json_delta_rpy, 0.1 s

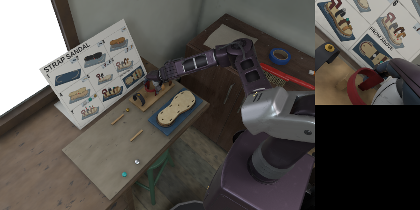R 540 -341 50, 0 0 -100, 99 -16 0, 49, tips 12 8 104, 20 69 105, 5 70 105, -8 34 52, -18 34 47. Base. Camera 137 290 960, 30 -50 -81, -84 -54 3

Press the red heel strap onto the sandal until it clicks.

{"arm": {"position": {"x": -1.9, "y": 0.9, "z": 9.6}, "grip": 0.42, "ring": {"ring_x": 0.0, "ring_y": 0.1, "ring_z": -1.4}, "little": {"little_x": -0.5, "little_y": -0.5, "little_z": -1.1}}}
